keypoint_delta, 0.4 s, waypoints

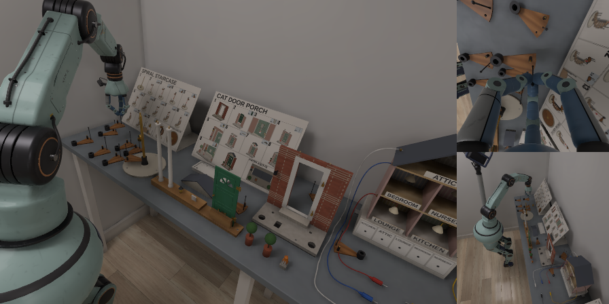R -437 486 1048, 0 100 1, 80 0 60, 0, tips 0 -8 145, 7 4 146, -7 4 146. Base. Camera 1418, 5 52 85, 100 -10 0

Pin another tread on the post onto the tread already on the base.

R507433484504499487495499506t500507497i490495494m510494494 B500500500
